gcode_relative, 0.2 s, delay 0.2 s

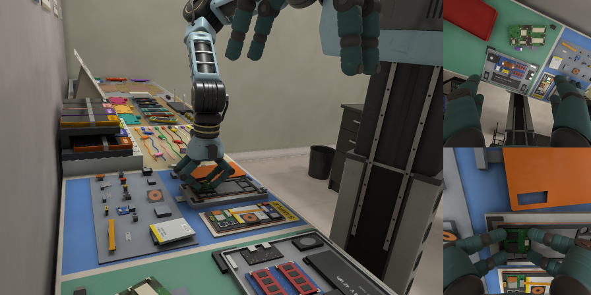R 263 -300 18, -1 0 -100, -94 34 1, 27, tips 19 -21 109, 19 21 110, -19 21 110, -19 -21 109. L 449 22 350, 0 0 -100, 0 -100 0, 112, tips 19 66 131, 19 -66 131, -19 -66 131, -19 66 131. Base. Camera 726 201 356, -68 -66 -32, -71 70 7

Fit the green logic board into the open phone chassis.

T1 G91 G1 X-0.6 Y-0.7 Z-2.7 A0.0 B0.0 C0.0 S11.5
